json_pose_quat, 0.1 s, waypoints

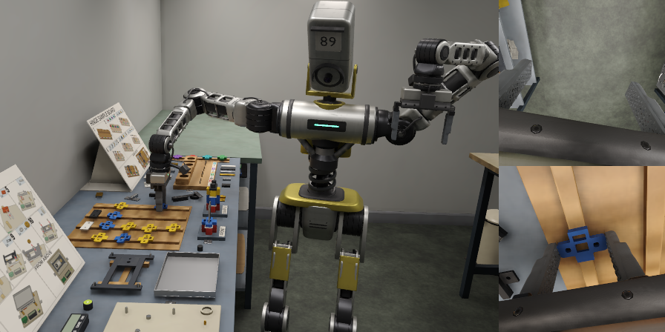R 181 -521 20, 0 0 -100, 98 22 0, 54. L 326 238 351, 0 0 -100, 0 100 0, 110. Base. Camera 1494 40 595, -94 -19 -29, -21 98 4
{"right": {"position": [0.181, -0.521, 0.020], "rotation": [0.002, 0.625, 0.781, -0.001], "gripper": 0.054}, "left": {"position": [0.326, 0.238, 0.351], "rotation": [0.000, 0.000, 1.000, 0.000], "gripper": 0.110}, "base": [0.000, 0.000, 0.000]}

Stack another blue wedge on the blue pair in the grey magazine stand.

{"right": {"position": [0.181, -0.518, 0.035], "rotation": [0.003, 0.625, 0.781, -0.001], "gripper": 0.044}, "base": [0.001, 0.000, 0.000]}
